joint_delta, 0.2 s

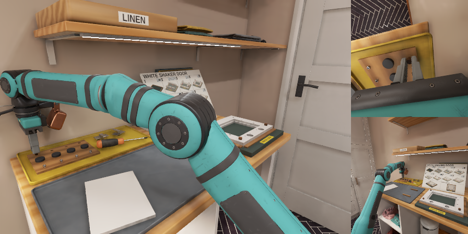R joints -55 39 51 0 90 111, 617 782 35, 0 0 -100, 83 55 0, 12. Base. Camera -92 430 352, 94 -18 -30, -19 -98 1

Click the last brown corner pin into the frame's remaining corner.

R500500497500502500488 B500500500
